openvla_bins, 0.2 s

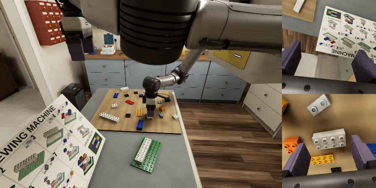R 57 97 809, 0 86 50, -5 50 -86, 76. L -191 -138 453, 0 87 50, 3 50 -86, 94. Base. Camera 549, 0 -87 -50

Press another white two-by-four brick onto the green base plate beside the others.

128 135 132 128 128 128 205 128 128 128 128 128 128 255 128 128 128
